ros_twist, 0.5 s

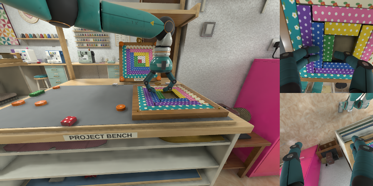R 294 -419 334, 0 0 -100, 0 100 0, 126, tips 0 -75 146, 12 74 147, -12 74 147. L 580 65 44, 0 0 -100, 36 -93 0, 33, tips 0 26 130, 12 -24 131, -12 -24 131. Base. Head 18 22. Camera 188 28 194, 88 28 -37, 30 -95 0

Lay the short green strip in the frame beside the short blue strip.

right_twist: {linear: {x: 0.000, y: 0.000, z: 0.000}, angular: {x: 0.00, y: 0.00, z: 0.00}}
right_gripper: {position: 0.126}
right_thumb: {thumb_x: 0.000, thumb_y: 0.000, thumb_z: 0.000}
right_index: {index_x: 0.000, index_y: 0.000, index_z: 0.000}
right_middle: {middle_x: 0.000, middle_y: 0.000, middle_z: 0.000}
left_twist: {linear: {x: -0.050, y: 0.212, z: 0.009}, angular: {x: 0.01, y: 0.01, z: 0.03}}
left_gripper: {position: 0.034}
left_thumb: {thumb_x: 0.000, thumb_y: -0.002, thumb_z: -0.001}
left_index: {index_x: 0.000, index_y: 0.000, index_z: 0.000}
left_middle: {middle_x: 0.000, middle_y: 0.000, middle_z: 0.000}
cmd_vel: {linear: {x: 0.000, y: 0.000}, angular: {z: 0.000}}
head: {pan: 0.00, tilt: 0.00}
